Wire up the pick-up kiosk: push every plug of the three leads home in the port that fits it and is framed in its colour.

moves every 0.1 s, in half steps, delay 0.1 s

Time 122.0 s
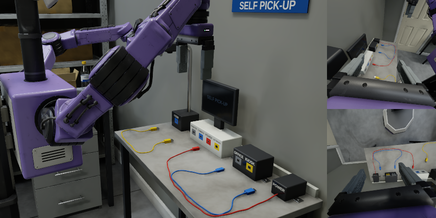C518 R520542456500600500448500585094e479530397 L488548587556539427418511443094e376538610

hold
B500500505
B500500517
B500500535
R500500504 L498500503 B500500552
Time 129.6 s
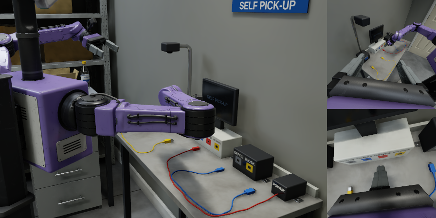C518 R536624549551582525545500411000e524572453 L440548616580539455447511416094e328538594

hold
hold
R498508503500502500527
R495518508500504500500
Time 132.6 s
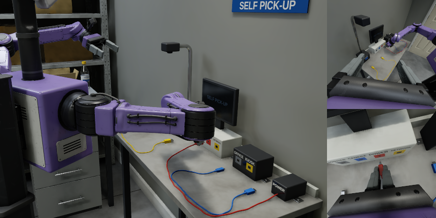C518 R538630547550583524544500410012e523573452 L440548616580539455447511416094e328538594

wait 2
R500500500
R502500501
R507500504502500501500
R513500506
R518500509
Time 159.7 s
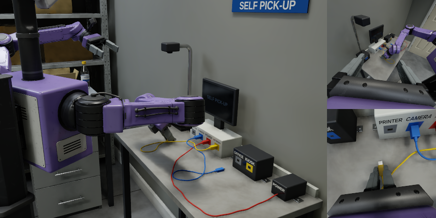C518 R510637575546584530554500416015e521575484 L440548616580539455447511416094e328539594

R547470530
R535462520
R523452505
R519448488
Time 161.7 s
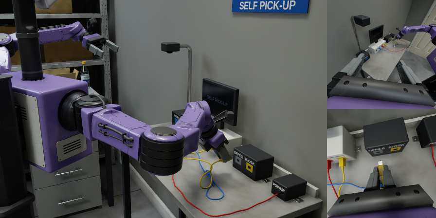C518 R557626496549583526545501411015e496574405 L440548616580539455447511416094e328539594

R541528450
R531524477
R525516494
R518508504
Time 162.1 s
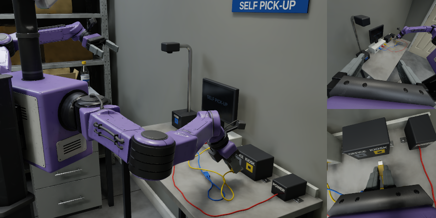C518 R562630489550583525544500410015e494574403 L440548616580539455447511416094e328538594

R515502507
hold
hold
hold
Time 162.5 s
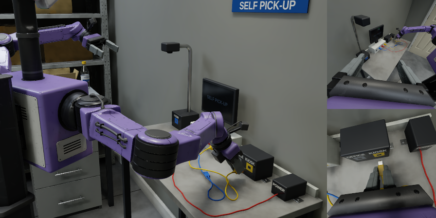C518 R564630490550583525544500410015e496574404 L440548616580539455447511416094e328538594

hold
R502500501
R503500502
R508500505499500502500
R514500509
R519498512
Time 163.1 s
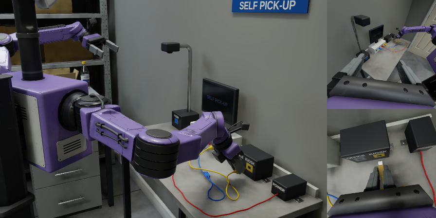C518 R565630491549584524544500410015e497574405 L440548616580539455447511416094e328538594

R525498513
R526500514
R528500515
R528502515501500498500
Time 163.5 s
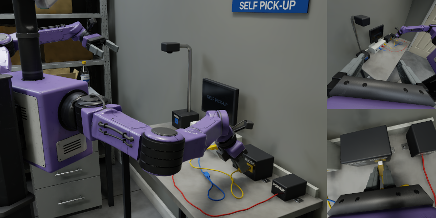C518 R569630493549584524544500410015e500574408 L440548616580539455447511416094e328538594

R530502516
R530504516502498497500
R533504516
R529504514503500495500
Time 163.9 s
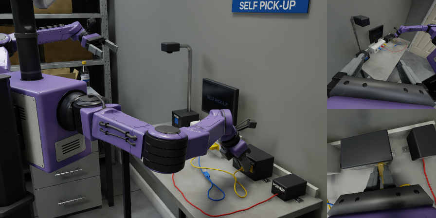C518 R571630494549584524544500410015e502574409 L439547616580539455447511416094e328538594

R526504514
R521504511 L508504505
R515502507502500497500
R507502504
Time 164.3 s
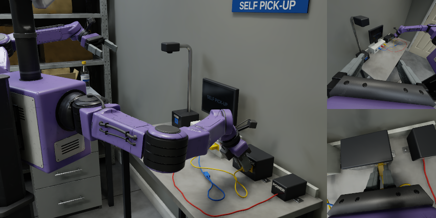C518 R571630494549584524544500410015e503574410 L439547616580539455447511416094e328538594

R502502501501500498500
R501502503
R501502503 L506502501
R501502503
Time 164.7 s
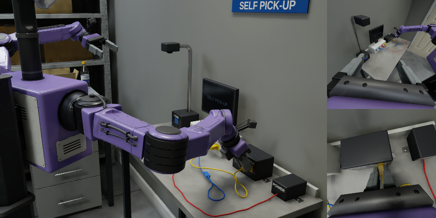C518 R571630494549584524544500410015e502574409 L440548616580539455447511416094e328539594

hold
hold
hold
R501502503500498500514 L500500500
hold
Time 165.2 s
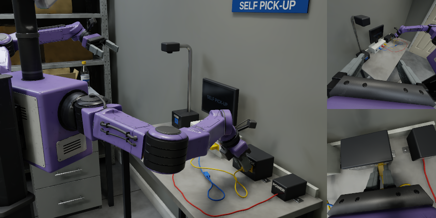C518 R571630494549584524544500410016e502574409 L440548616580539455447511416094e328538594

hold
hold
R498496499502500501521
R495490497
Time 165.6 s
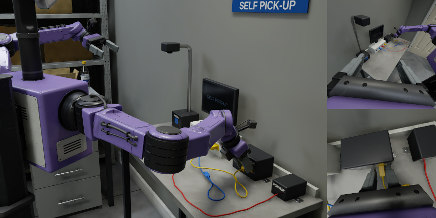C518 R571631494549584524545500411029e502574409 L440548616580539455447511416094e328538594

R492478495
R484466492
R478456491
R468452491
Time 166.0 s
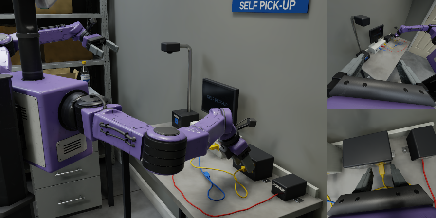C518 R570627493549584525545501411050e500574407 L440548616580539455447511416094e328538594

R460458496498492503500
R451470502495478508500
R443484509489458514500
R436494512482438522500
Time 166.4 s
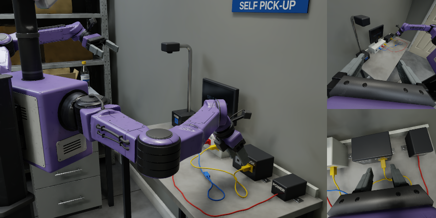C518 R563621493545585527550501413050e497574405 L440548616580539455447511416094e328538594

R432500514474420526500
R429502515467410529500
R428508516464404527500
R428516516460402522500
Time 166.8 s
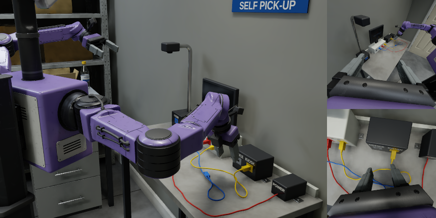C518 R553621495521594528581499441050e500574408 L440548616580539455447511416094e328538594

R431526516459404517500 L499500502
R438532513458408511500
R451534510464420505500
R465532506470438502500
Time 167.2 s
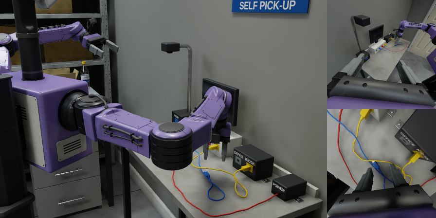C518 R543624497503599514599500484050e506573413 L440548616580539455447511416094e328538594

R479528503481458500500
R489520503
R496512500496490500500
hold
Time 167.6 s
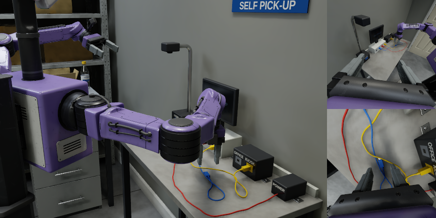C518 R539628498499600501599500513050e510572419 L440548616580539455447511416094e328538594

R500502500
hold
hold
R501502498498500499471
R502508497497498501500
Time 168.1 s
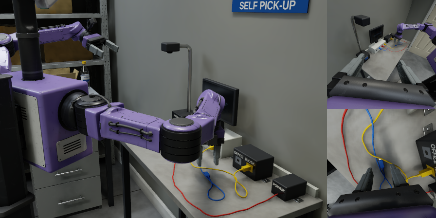C518 R539629498499600501599500514049e510573419 L440548616580539455447511416094e328538594

R501518494494496499500
R503528492494494499500
R501534494492494497500
R503538495494494499500
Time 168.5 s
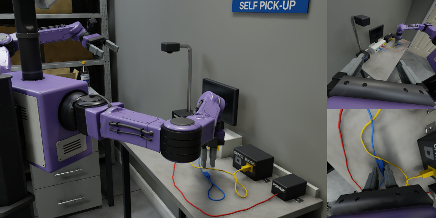C518 R539632497500600498599500516021e511573420 L440548616580539455447511416094e328538594

R502538497
R501538498
R501530498
R500520500
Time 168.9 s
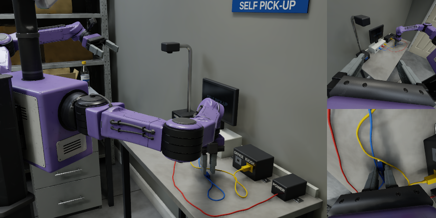C518 R539638497500600495598500518021e511573421 L440548616580539455447511416094e328538594

hold
hold
hold
R500502500500500500479
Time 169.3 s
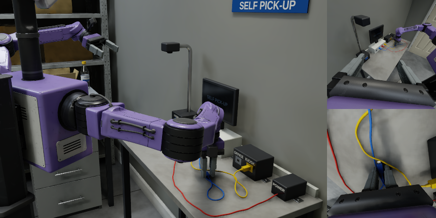C518 R539640497501600495598500518021e512573421 L440548616580539455447511416094e328538594

hold
hold
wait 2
R500502496
R501500491e495510492 Le500500500
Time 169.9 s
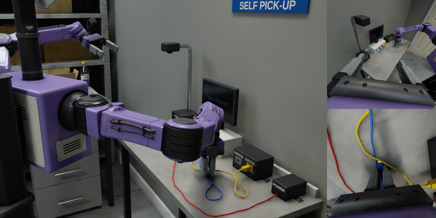C518 R539640497501600496598500518014e511573421 L440548616580539455447511416094e328538594

R501496487e493510489
R502486485498506499500e489512488
R503476488500514500500
R503466492500522500500
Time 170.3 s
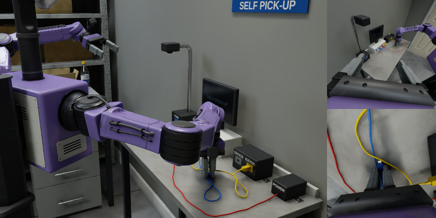C518 R539638495501600495599500516014e510575419 L440548616580539455447511416094e328538594

R500462496500528500500
R501464498500526500500
R501472498500522500500
R500480500500514500500
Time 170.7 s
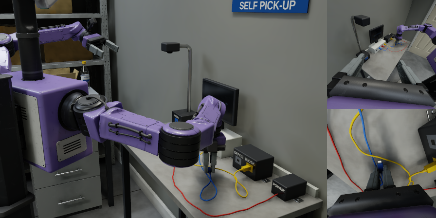C518 R540633494500600496600500502014e510575418 L440548616580539455447511416094e328538594

R500490500
hold
hold
hold
R498496503500502500500
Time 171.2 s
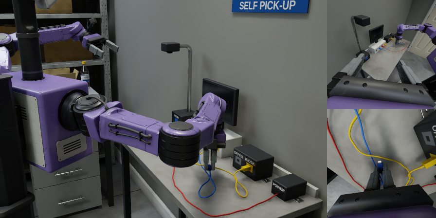C518 R540632494500600495600500499014e510575418 L440548616580539455447511416094e328538594

R496492510500504500500
R488486526500510500500
R480482547500516500500 L500500500
R467484576500526500500
R456490604500536500500
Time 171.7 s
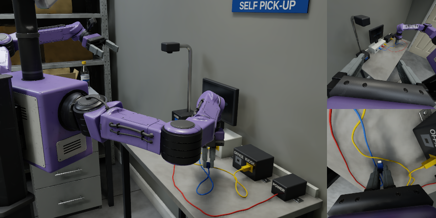C518 R538630498500600495600500493014e513573423 L440548616580539455447511416094e328538594

R445494629500544500500
R438498643500550500500
R433500652500552500500
R431500655502552501500e532472648
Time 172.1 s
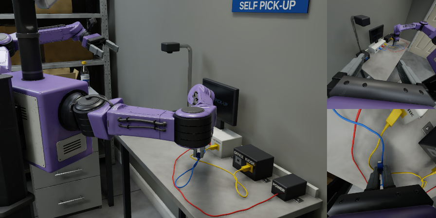C518 R531629515499600495596500473014e519569435 L440548616580539455447511416094e328538594

R432500658502552501500
R432500658502552501500
R433500656503552499500
R433502652503552499500e481482651
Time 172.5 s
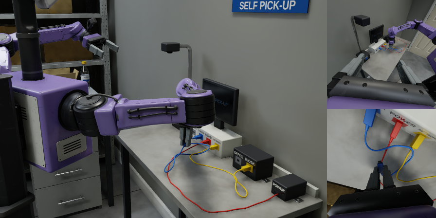C518 R520629543497600495583500444014e523563466 L440548616580539455447511416094e328538594

R438510640503548499500e472492638
R445522626503540499500e466500625
R456534600503530499500e468508600
R469542572503520499500e474518576
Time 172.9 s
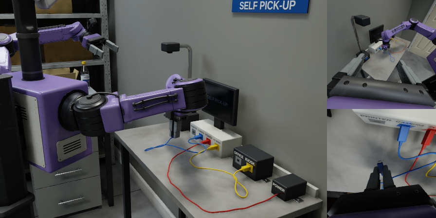C518 R510631565496600496566500425014e519562487 L440548616580539455447511416094e328538594

R482544543
R491544522502506501500
R499534509
R501526503
